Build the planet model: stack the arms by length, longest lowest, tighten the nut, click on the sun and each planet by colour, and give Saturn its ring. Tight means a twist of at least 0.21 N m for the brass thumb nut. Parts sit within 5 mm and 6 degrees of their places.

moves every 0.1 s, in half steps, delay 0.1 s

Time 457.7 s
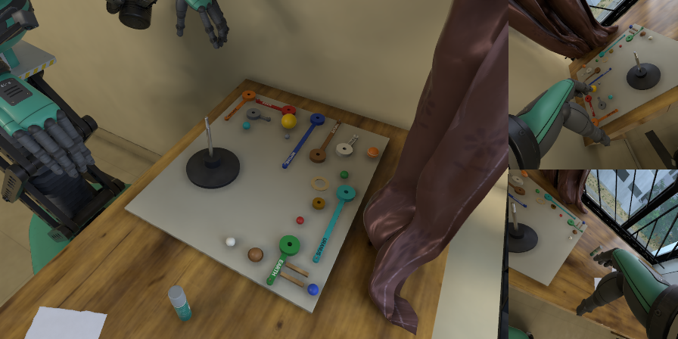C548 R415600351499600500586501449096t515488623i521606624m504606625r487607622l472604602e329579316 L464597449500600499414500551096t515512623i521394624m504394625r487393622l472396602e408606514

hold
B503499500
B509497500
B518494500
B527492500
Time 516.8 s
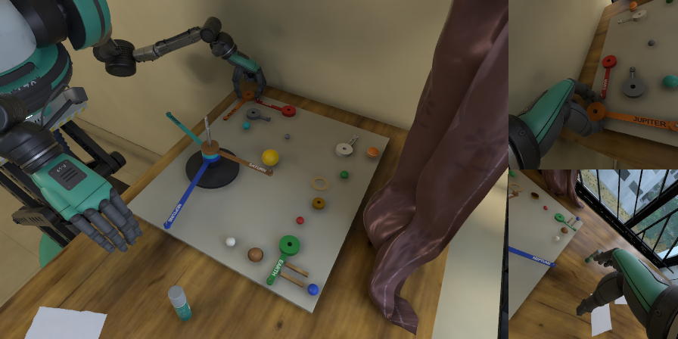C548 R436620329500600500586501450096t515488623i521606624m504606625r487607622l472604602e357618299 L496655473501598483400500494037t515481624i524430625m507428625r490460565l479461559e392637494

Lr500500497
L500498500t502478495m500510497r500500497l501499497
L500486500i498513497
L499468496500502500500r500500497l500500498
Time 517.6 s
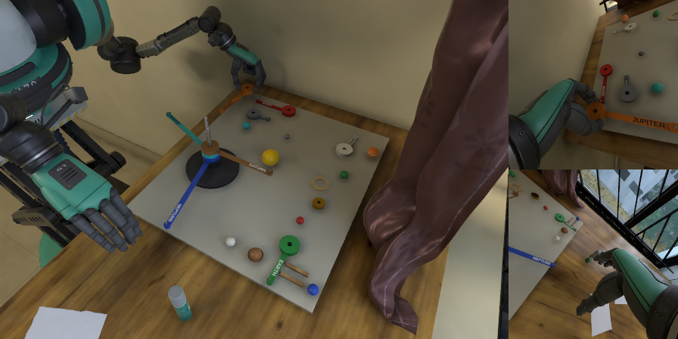C548 R436620329500600500586500450096t515488623i521606624m504606625r487607622l472604602e357618299 L494643467499599483400500505036t515480624i524430625m506428625r490459558l479460553e399634498

L483444405500538500500
L482448401499538503500
L481452399499540503500r499499499l500499499
L481454399498540501500
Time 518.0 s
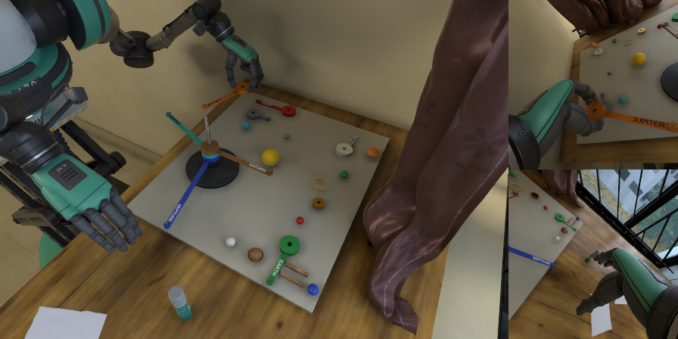C548 R436620329500600500586500450096t515488623i521606624m504606625r487607622l472604602e357618299 L490631447494599484405500533036t515480624i524430625m506428625r490459556l479459551e412630499

L481456399498540501500
L481456397498540501500
L482456395498538501500
L482458395498538501500
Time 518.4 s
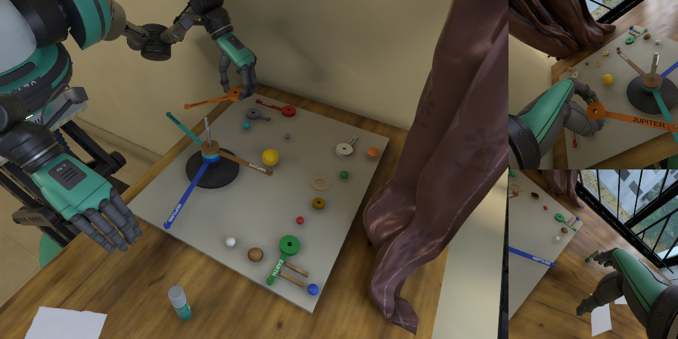C548 R436620329500600500586500450096t515488623i521606624m504606625r487607622l472604602e357618299 L486622426490599487419499559036t515480624i524430625m506428625r490458556l478458551e428623498

L481458397496538501500e580468461
L481458397496540501500e577478443
L483460397498538501500e572484428
L484462402497536499500e563488420
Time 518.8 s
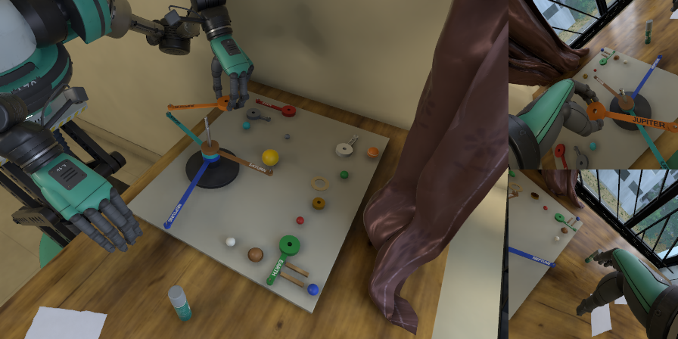C548 R436620329500600500586500450096t515488623i521606624m504606625r487607622l472604602e357617299 L482614404486599491439499579036t515480624i524430625m506428625r490458556l478458551e445616487

L487470424497528499500
L491480450496518501500
L495490476
L498496492498502501500
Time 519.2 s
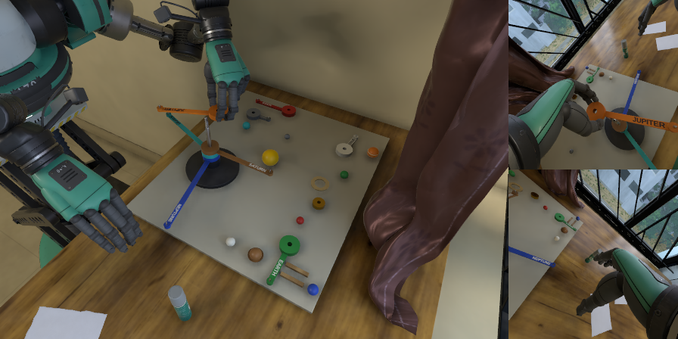C548 R436620328500600500586501450096t515488623i521606624m504606625r487607622l472604602e356617299 L479608391484598492454499589036t515480624i524430625m506428625r490458556l478458551e452615476

hold
hold
hold
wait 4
L486500509
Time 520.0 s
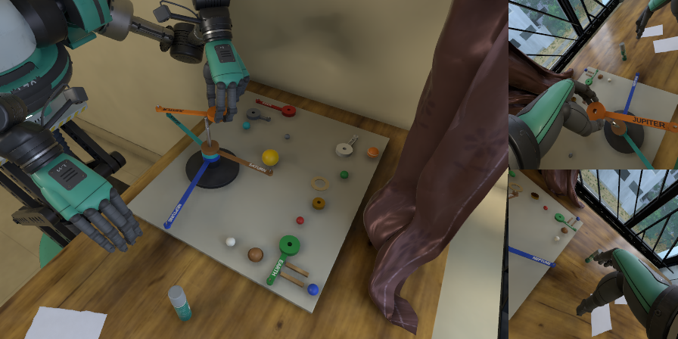C548 R436620329500600500586501450096t515488623i521606624m504606625r487607622l472604602e356617299 L479608390484598492454500589036t515480624i524430625m506428625r490458556l478458551e452615476

L470502518
L465508521
L468514518
L480516510
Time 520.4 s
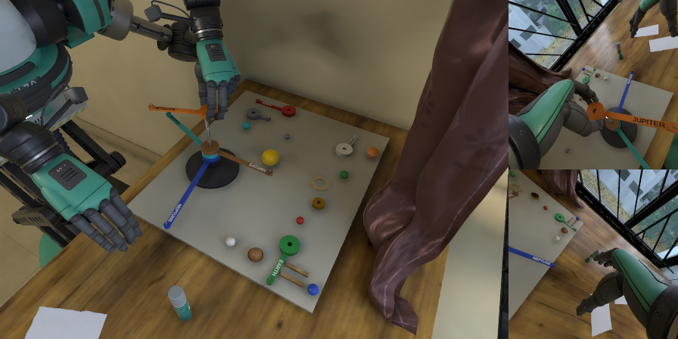C548 R436620329500600500586501450096t515488623i521606624m504606625r487607622l472604602e356617299 L473610394485598492454500589036t515480624i524430625m506428625r490458556l478458551e448617481

L492516502
L500514500
L500512500t503478495r500499500
L501506502
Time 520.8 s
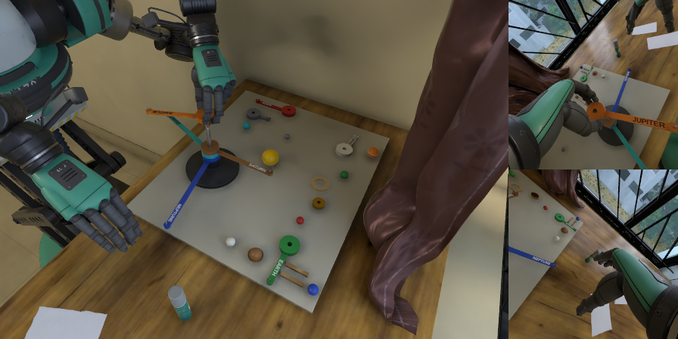C548 R436620329500600500586501450096t515488623i521606624m504606625r487607622l472604602e356617299 L472614394484598492454500589036t515480624i524430625m506428625r490458556l478458551e446618483

hold
L500498500
hold
L500502500
L500514500
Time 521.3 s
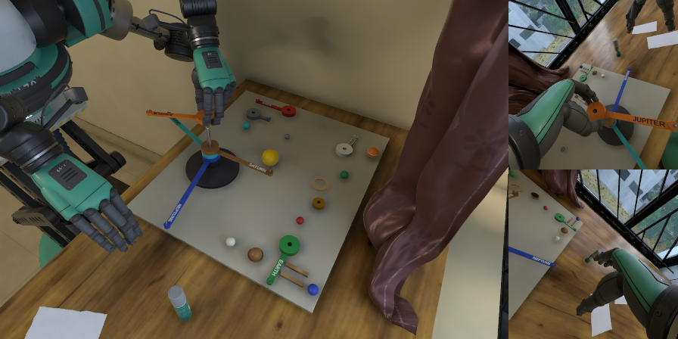C548 R436620329500600500586501450096t515488623i521606624m504606625r487607622l472604602e356617299 L472614395484598492454500589036t515480624i524430625m506428625r490457556l478458551e446618483

L500532500
L498556501
L499572503
L499570503
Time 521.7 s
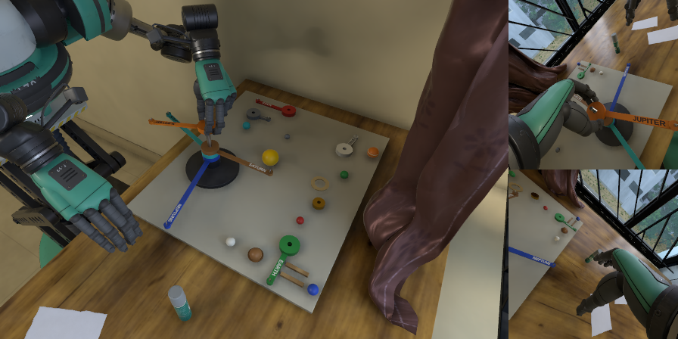C548 R436620329500600500586501450096t515488623i521606624m504606625r487607622l472604602e356617299 L472625395484598492454500589036t516480624i524430625m506428625r490457556l478458551e441621487

L501558502
L501540502
L501524502
L500510500
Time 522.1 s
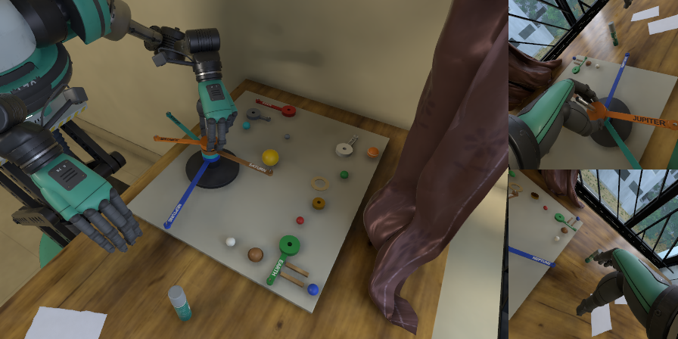C548 R436620328500600500586501450096t515488623i521606624m504606625r487607622l472604602e356617299 L472634395484598492454500589036t516480624i524430626m506428625r490457556l478458551e436624489

hold
hold
Lt501483497i499510498m500507499
L501498502t500494499i500503499m500502499
Lt500501500i500499500m500499500
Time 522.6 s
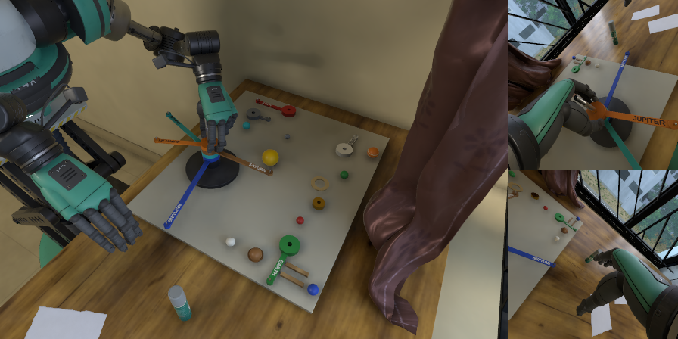C548 R436620329500600500586501450096t515488623i521606624m504606625r487607622l472604602e356617299 L472635394485598492454500589036t516480624i524430626m507428625r490457556l478458551e436624489

Lt500501500i500499500m500499500
L500492500t500502500i499499500m500499500
L500480500t500500499
L500452500t500503500i500497500m500497500
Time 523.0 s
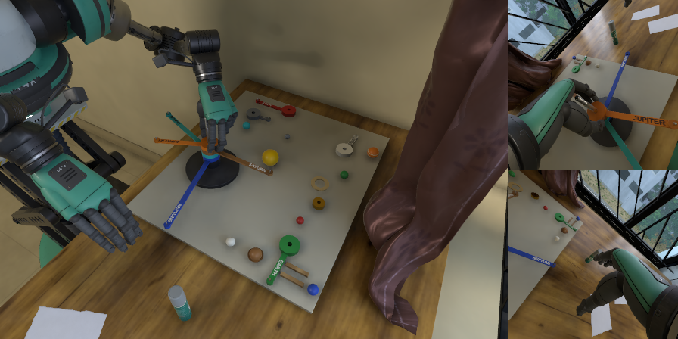C548 R436620329500600500586501450096t515488623i521606624m504606625r487607622l472604602e356617299 L472633395484598492454500589040t516482624i524428626m507426625r490457556l478458551e437623489

L500426500t500506500i500491500m500493500r500502503l500501501
L503408501500496500500t499505500r500502506l500502505
L509406510501492497500t499503500m500496500r500502506l500501504
L530438535501480497500r500500502l501501506
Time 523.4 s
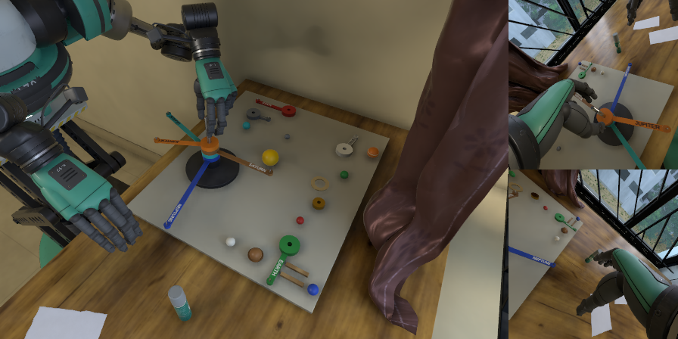C548 R436620329500600500586500450096t515488623i521606624m504606625r487607622l472604602e356617299 L473615395486599492451500587053t515487624i524419626m507420625r490460561l478460554e445618485

L551478557503470497500r500500502e490488528
L562510573503464497500r500500502l501501504e474496539
L564520572503462495500l500500502e469498541
L564528570505462494500r500500502l500500501e468500537
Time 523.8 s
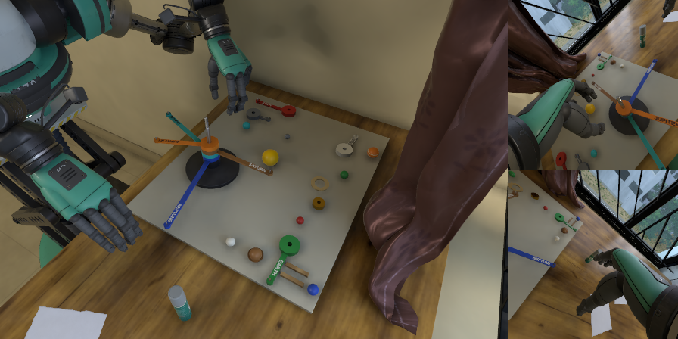C548 R436620329499600500586501450096t515488623i521606624m504606625r487607622l472604602e356618299 L485615409490599490431500573054t515488624i524419626m507419625r490460564l479461559e441616492

L563528568506462494500r500500502
L561532569507462496500r500500502
L561536569505462496500
L561538569505464496500
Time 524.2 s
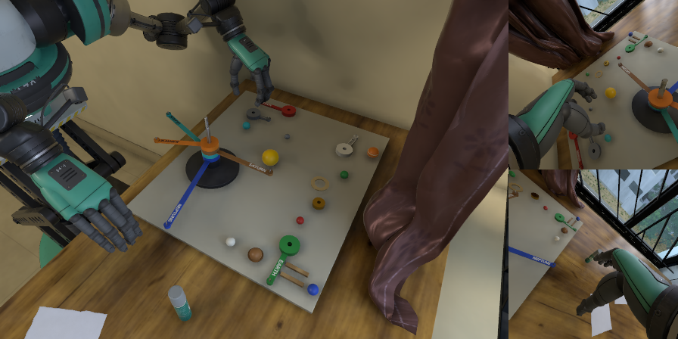C548 R436620329500600500586500450096t515488623i521606624m504606625r487607622l472604602e356617299 L499621423495600492414500551054t515488624i524419626m507419625r490460566l479461559e435617498

L561538567508464498500
L560538565508462498500
L560540565507462496500
L560542565505462496500
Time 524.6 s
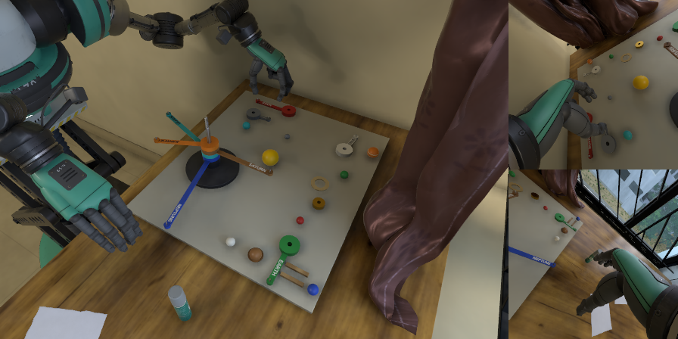C548 R436620329500600500586501450096t515488623i521606624m504606625r487607622l472604602e356617299 L512630437498600495403500526054t515488624i524419626m507419625r490460566l479461559e432617500

L557544564506464498500
L554550561506464498500
L550550552506466498500
L534542536506474498500
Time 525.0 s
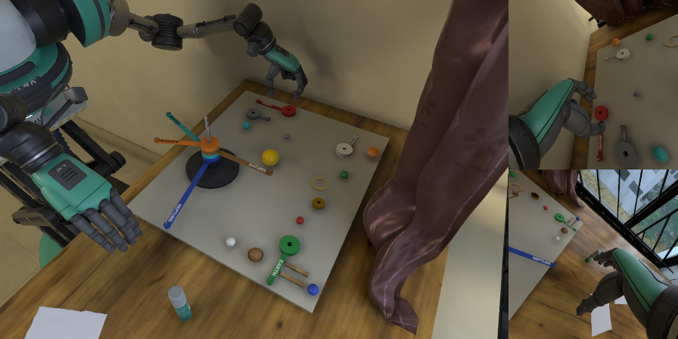C548 R436620329500600500586500450096t515488623i521606624m504606625r487607622l472604602e356617299 L524640450500600498400500500054t515488624i524419626m507419625r490460566l479461559e433618498

L519530519504484499500
L506518506
L500506500502498499500
hold
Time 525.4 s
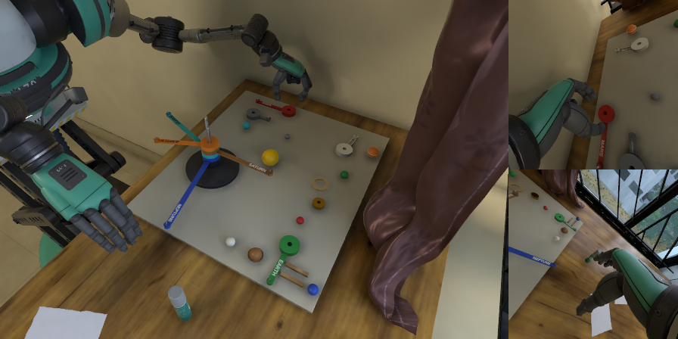C548 R436620329500600500586500450096t515488623i521606624m504606625r487607622l472604602e356617299 L526644453500600500400500493054t515488624i524419626m507419625r490460566l479461559e433619497

hold
hold
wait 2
L501512497
L503528497
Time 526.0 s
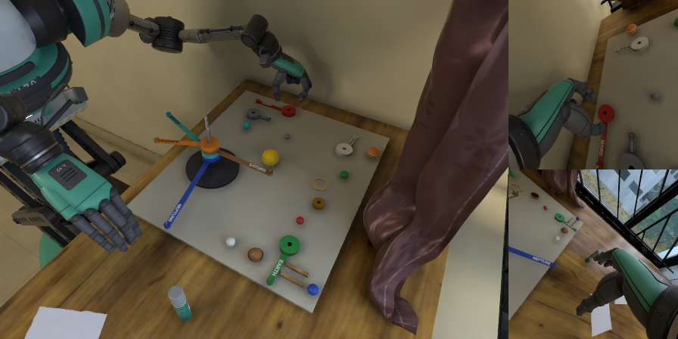C548 R436620329500600500586501450096t515488623i521606624m504606625r487607622l472604602e356617299 L526644453500600500400500493054t515488624i524419626m507419625r490460566l479461559e433619497

L501542497
L499546498
L500538500
L500524500t500497500i500503500m500503500
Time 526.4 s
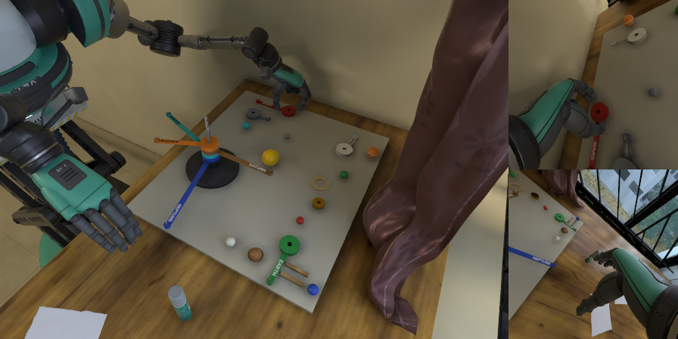C548 R436620329500600500586501450096t515488623i521606624m504606625r487607622l472604602e356617299 L527653452500600500400500493054t515488624i524419626m507419625r490460566l479461559e431622496

L500512500t500495500i500505500m500505500
Lt500495500i500505500
Lt500496500i500505500m500505500
L498500501t500496500i500506500m500505500
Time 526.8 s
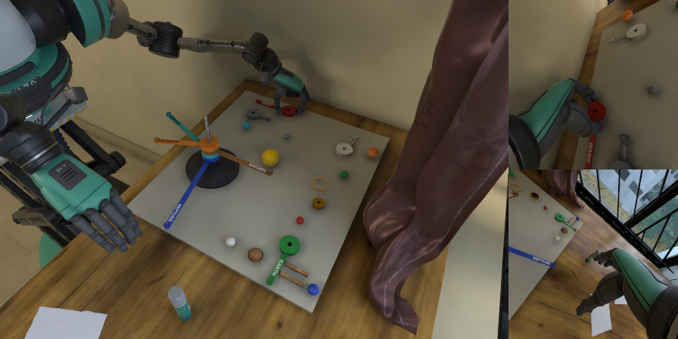C548 R436620329500600500586500450096t515488623i521606624m504606625r487607622l472604602e356617299 L527655452500600500400500493043t515483624i524424626m507425625r490460566l479461559e431622496

Lt500496500i500506500m500505500
Lt500496500i500506500m499500500
Lt500501500i500506500m500499500
Lt500495499i500503499m500503499
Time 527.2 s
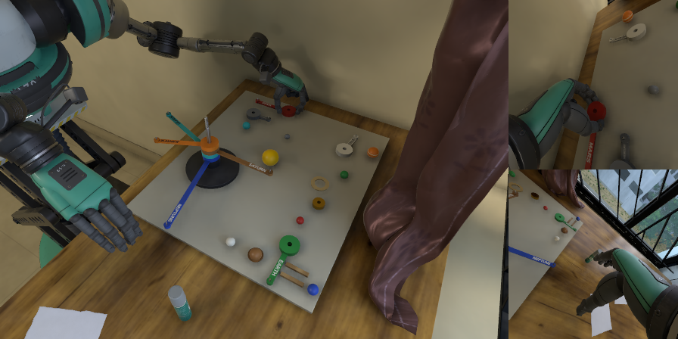C548 R436620329500600500586501450096t515488623i521606624m504606625r487607622l472604602e356617299 L527655452500600500400500493039t515482625i524429626m506426625r490460566l479461559e431622496

Lt501487497i499507498m500507498r500500498l500500498
Lt502478495i499510497m500510497r500500497l501500497
Lt502478495i498511497m499510497r500500497
Lm499511497r500500497l501499497
L500496500r500500497
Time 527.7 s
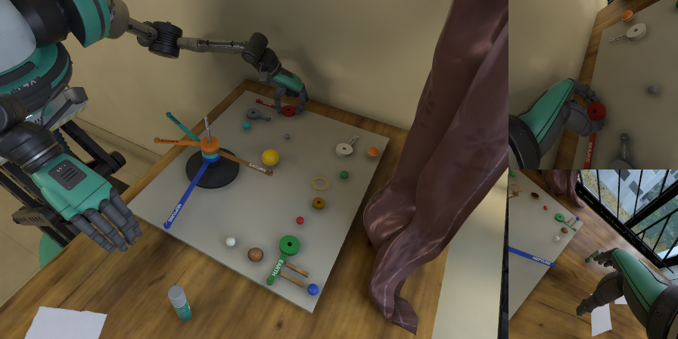C548 R436620329500600500586501450096t515488623i521606624m504606625r487607622l472604602e356617299 L527655452500600500400500493036t515480624i524430625m506428625r490460563l479461557e431623496

L500484500m500510497r500500497l500500498
L499468498498502501500t501478495r500500497l500500498
L490444486498512501500
L475428474500524500500r500499497l500499498
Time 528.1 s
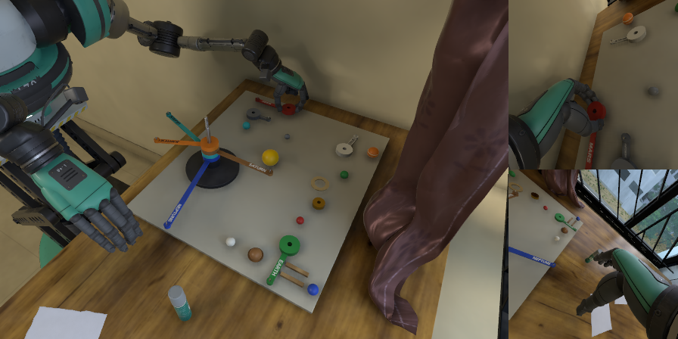C548 R436620329500600500586501450096t515488623i521606624m504606625r487607622l472604602e356617299 L526651452500600500400500494036t515480624i523430625m506429625r490460559l479460554e431621497

L460426458500534500500
L447436445500538500500
L441444439500538500500r500499499l500499499
L441450437501540502500
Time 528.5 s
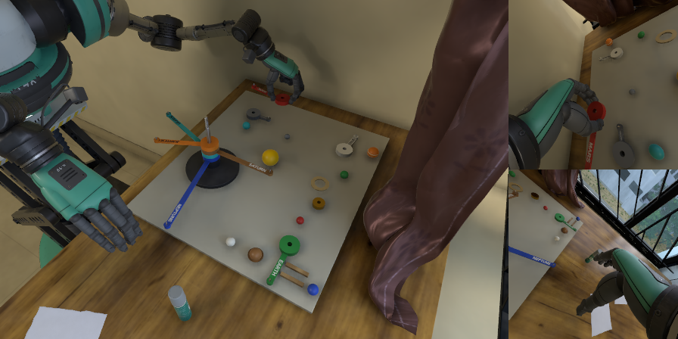C548 R436620329500600500586501450096t515488623i521606624m504606625r487607622l472604602e356617299 L519638444501600500401501515036t515480624i523430625m506429625r490459557l478459552e432618499

L440452435499540503500
L438452435498540501500r499499499
L438454434498540501500
L438456434500540500500
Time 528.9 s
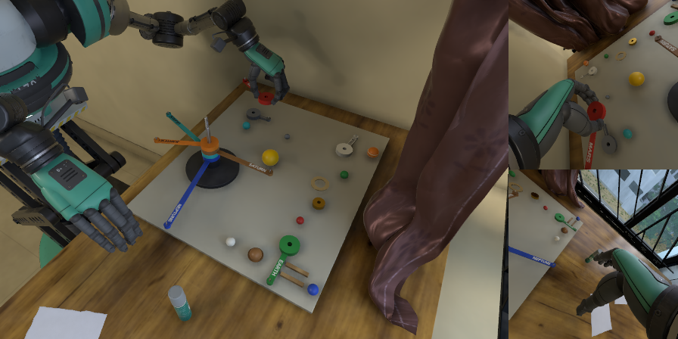C548 R436620329500600500586501450096t515488623i521606624m504606625r487607622l472604602e356617299 L504627429501600500411501546036t515480624i523430625m506429625r490458556l478458551e434616499

L438458434501540502500
L437458432499540503500
L437458432499540503500
L437458432498538501500
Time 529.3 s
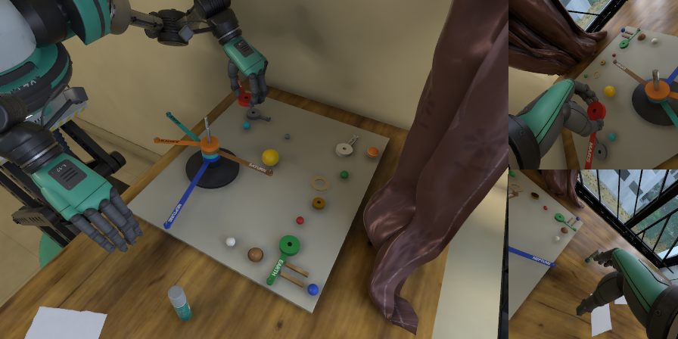C548 R436620329500600500586501450096t515488623i521606624m504606625r487607622l472604602e356617299 L491618415500600500428500569036t515480624i523430625m506429625r490458556l478458551e440613496

L438458435498538501500
L443462438498536501500
L456472453498528501500
L472482469498518501500
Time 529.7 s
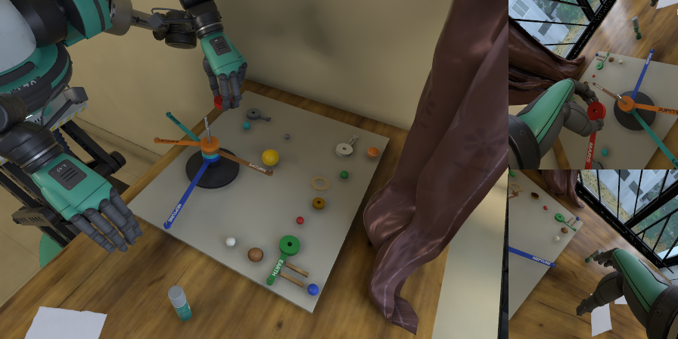C548 R436620329500600500586500450096t515488623i521606624m504606625r487607622l472604602e356617299 L478610402501600500449500586036t515480624i523430625m506429625r490458556l478458551e447612488

L485490486
L494494495501502502500
L500498500
hold
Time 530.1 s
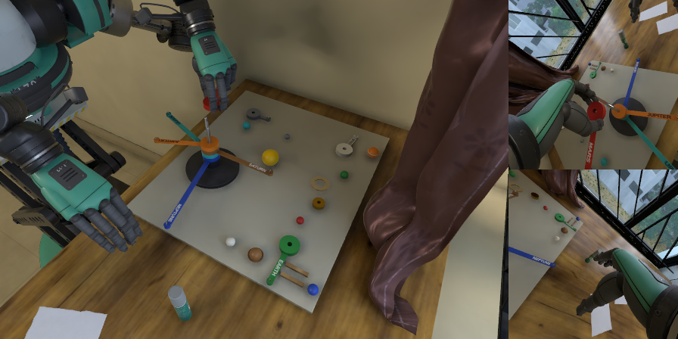C548 R436620329500600500586500450096t515488623i521606624m504606625r487607622l472604602e356617299 L475608399500600500454500589036t515480624i523430625m506429625r490458556l478458551e449612486

hold
hold
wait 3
L490502488
L480504477
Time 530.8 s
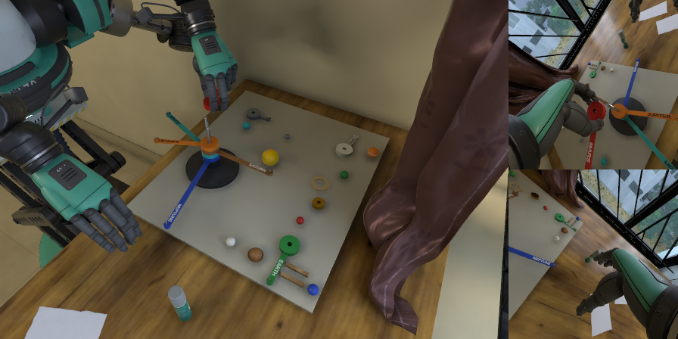C548 R436620329500600500586501450096t515488623i521606624m504606625r487607622l472604602e356617299 L476609399500600500453500588036t515480624i523430625m506429625r490458556l478458551e449612485

L478510475
L481518481
L490520488
L497514497
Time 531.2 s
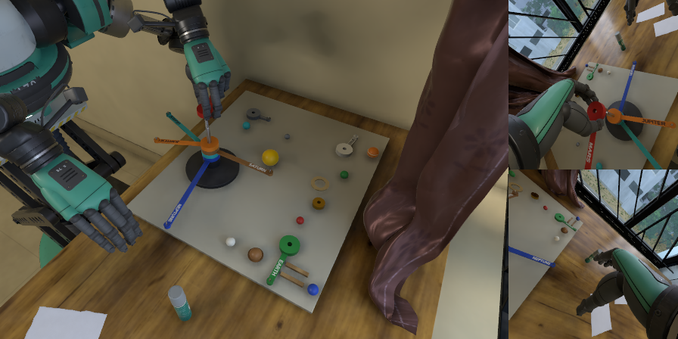C548 R436620328500600500586501450096t515488623i521606624m504606625r487607622l472604602e356617299 L472612394500600500453500589036t515480624i523430625m506429625r490458556l478458551e449614483

L500512500
L498510501
L498506501
hold
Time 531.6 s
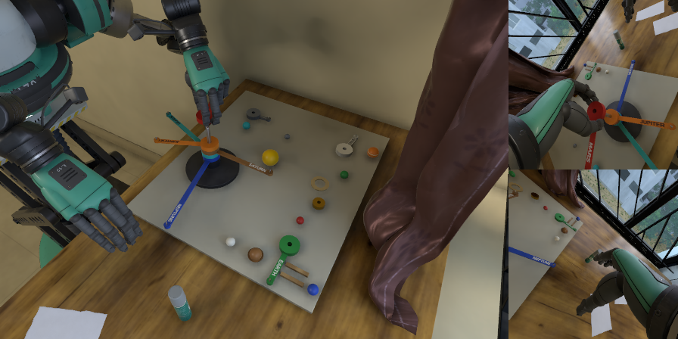C548 R436620329500600500586501450096t515488623i521606624m504606625r487607622l472604602e356617299 L471614394500600500453500589036t515480624i523430625m506429625r490458556l478458551e448615484

hold
L500522500
L500546500
L498568501
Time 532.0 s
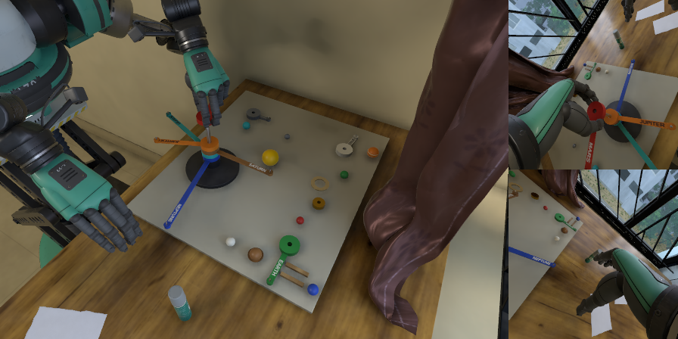C548 R436620329500600500586501450096t515488623i521606624m504606625r487607622l472604602e356617299 L472618394500600500454500589036t515480624i523430625m506429625r490458556l478458551e446616486

L498574501
L498560501
L498536501
L500516500499500498500
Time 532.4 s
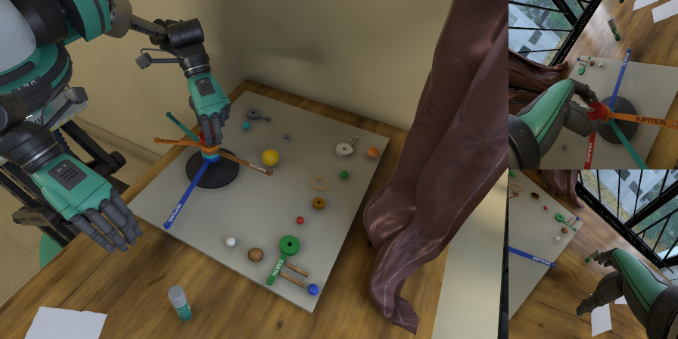C548 R436620329500600500586501450096t515488623i521606624m504606625r487607622l472604602e356617299 L472631394500600500453500588036t515480624i523430625m506429625r490458556l478458551e441619490

hold
hold
hold
L500500500t500483497i500508499m500508498
Lt500494499i500503499m500503499
